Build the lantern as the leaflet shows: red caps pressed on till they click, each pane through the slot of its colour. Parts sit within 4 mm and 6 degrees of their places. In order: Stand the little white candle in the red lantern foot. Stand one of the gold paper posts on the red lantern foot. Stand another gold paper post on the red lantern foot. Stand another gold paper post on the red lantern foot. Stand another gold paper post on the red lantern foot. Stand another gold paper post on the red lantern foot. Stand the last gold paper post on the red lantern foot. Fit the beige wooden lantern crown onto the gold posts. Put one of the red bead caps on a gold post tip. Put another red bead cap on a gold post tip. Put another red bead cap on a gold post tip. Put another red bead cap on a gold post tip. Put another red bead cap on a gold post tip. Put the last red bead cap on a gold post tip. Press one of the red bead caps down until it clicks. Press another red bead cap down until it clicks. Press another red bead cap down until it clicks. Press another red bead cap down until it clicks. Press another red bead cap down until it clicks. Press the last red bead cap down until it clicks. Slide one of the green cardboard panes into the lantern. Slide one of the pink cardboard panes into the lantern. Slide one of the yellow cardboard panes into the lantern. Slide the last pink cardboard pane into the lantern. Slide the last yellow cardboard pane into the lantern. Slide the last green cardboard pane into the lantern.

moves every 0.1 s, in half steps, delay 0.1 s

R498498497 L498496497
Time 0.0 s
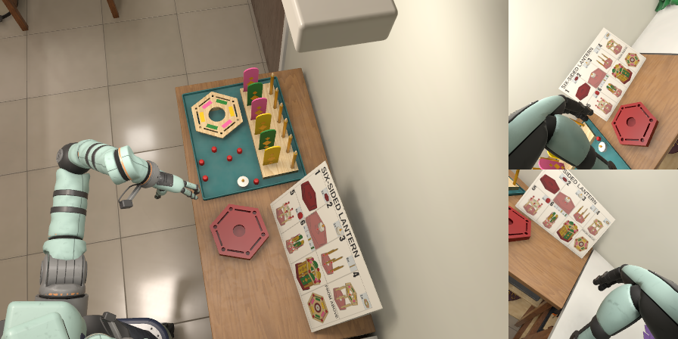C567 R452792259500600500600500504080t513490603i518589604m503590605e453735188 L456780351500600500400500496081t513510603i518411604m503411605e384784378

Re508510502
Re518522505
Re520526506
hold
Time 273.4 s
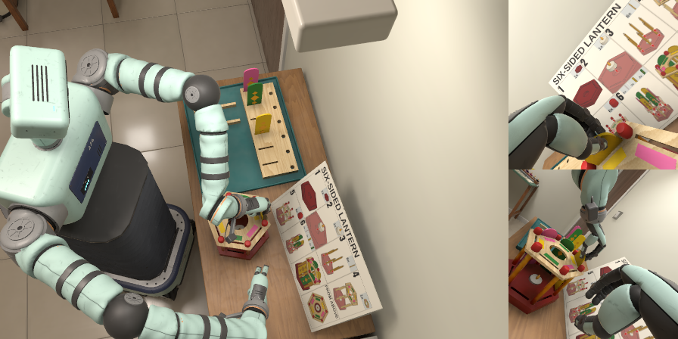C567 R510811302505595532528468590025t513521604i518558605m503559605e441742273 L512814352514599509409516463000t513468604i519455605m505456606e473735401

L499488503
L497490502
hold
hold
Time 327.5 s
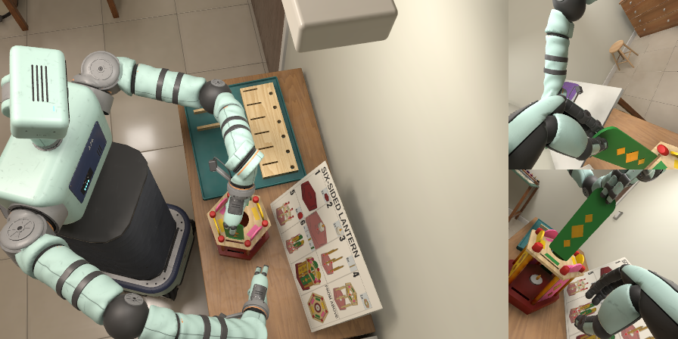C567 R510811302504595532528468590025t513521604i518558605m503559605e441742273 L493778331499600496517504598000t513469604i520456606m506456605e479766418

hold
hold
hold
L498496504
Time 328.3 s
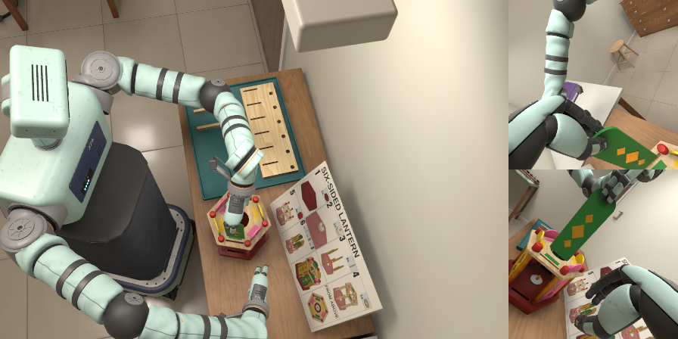C567 R510811302504595532528468590025t513521604i518558605m503559605e441742273 L493778332500600495517505598000t513469604i520456606m506456605e479766419

hold
L497500499497498502500
L496504498493496504500
L497516499
L497524502
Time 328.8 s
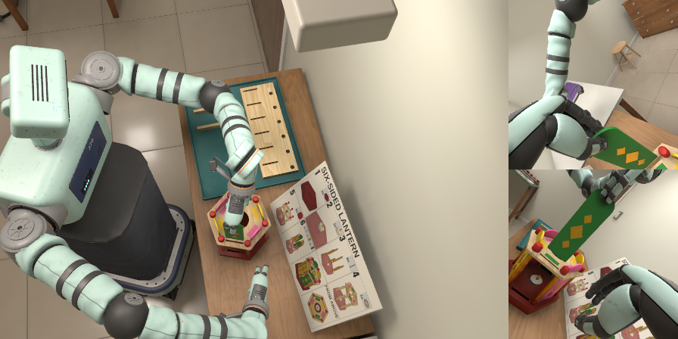C567 R510811302504595532528468590025t513521604i518558605m503559605e441742273 L493778331498600493515507599000t513469604i520456606m506456605e479768419

L498522504
L498516504
L498516501
L498518501
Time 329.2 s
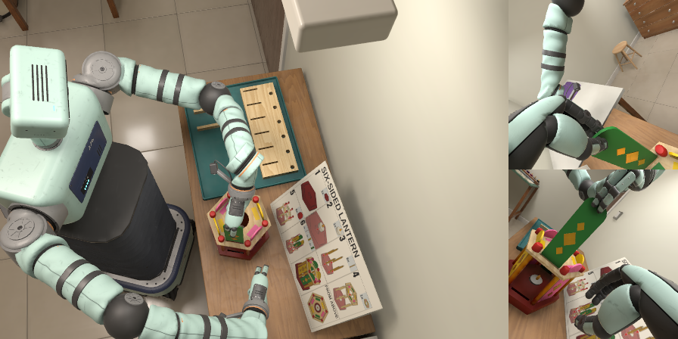C567 R510811302504595532528468590025t513521604i518558605m503559605e441742273 L493784332498600493515508599000t513469604i520456606m506456605e478771420

L497512502
hold
hold
hold
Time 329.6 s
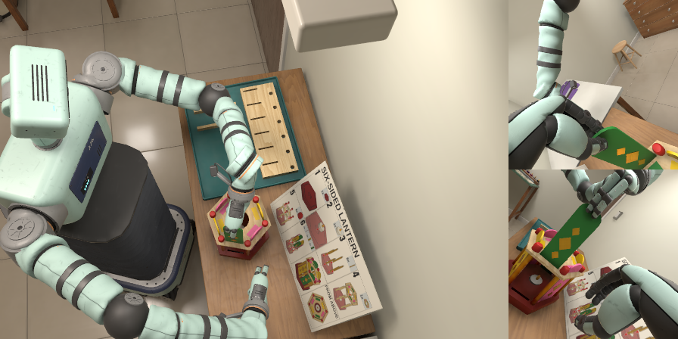C567 R510811302504595532528468590025t513521604i518558605m503559605e441742273 L493787331498600493515508599000t513469604i520456606m506456605e478773420

L499512503
L501532502498500501500
L501558502
L498578501
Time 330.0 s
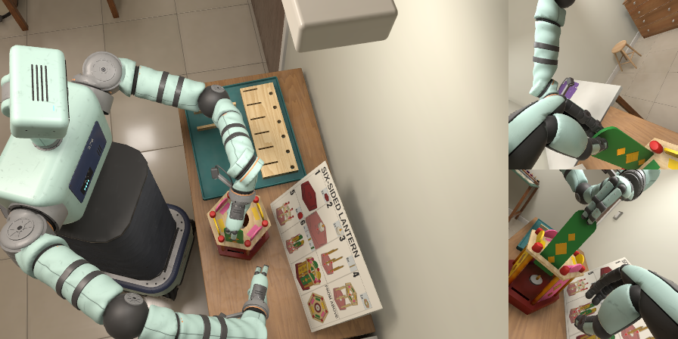C567 R510811302504595532528468590025t513521604i518558605m503559605e441742273 L493792331497600492515508599000t513469604i520456606m506456605e477776421

L497584502
L498582504
L497562502
L498538501e486528493
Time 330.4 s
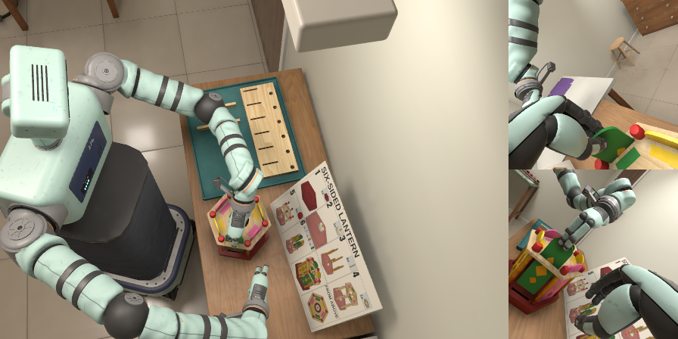C567 R510811302504595532528468590025t513521604i518558605m503559605e441742273 L493811331497600492515508599000t513469604i520456606m506456605e473787422

L499516503
hold
hold
L498496501
